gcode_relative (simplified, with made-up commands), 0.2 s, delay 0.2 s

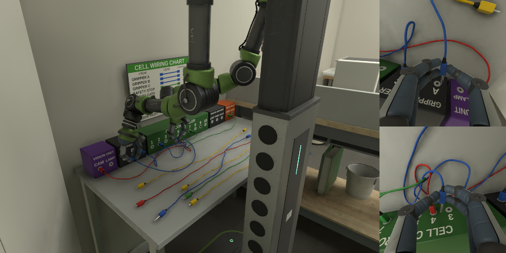R 408 23 874, 6 9 -99, 6 99 9, 7, tips 0 -13 144, 12 11 146, -12 11 147. L 411 283 871, 6 -9 -99, -16 98 -10, 8, tips 0 14 144, 12 -11 146, -12 -11 146. Base. Camera -431 777 1397, 65 -66 -38, -72 -70 -2

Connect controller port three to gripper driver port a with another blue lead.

T1 G91 G1 X2.0 Y-0.4 Z-8.6 A0.1 B-0.2 C3.4 S0.0
T1 M100 (thumb) 0.0 -1.8 0.9
T1 M100 (index) 0.0 1.0 0.4
T2 G91 G1 X2.8 Y-0.2 Z-7.6 A-0.1 B0.3 C-2.8 S0.0
